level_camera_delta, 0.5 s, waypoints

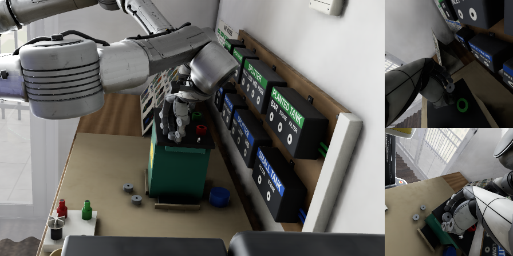R 10 401 857, 0 100 1, -47 0 88, 30, tips 15 27 135, 26 74 135, 7 74 135, -11 43 72. L 49 399 1052, 1 100 0, 14 0 -99, 30, tips 15 -27 134, 25 -74 135, 7 -73 135, -11 -43 71. Base. Camera 623, 6 40 91, 99 -14 0

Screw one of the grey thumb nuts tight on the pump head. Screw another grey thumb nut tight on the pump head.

R501500500500500500500t500500500r500500500 L500501503500500500499t500499500i500500500m500500500r500500500 B500500500
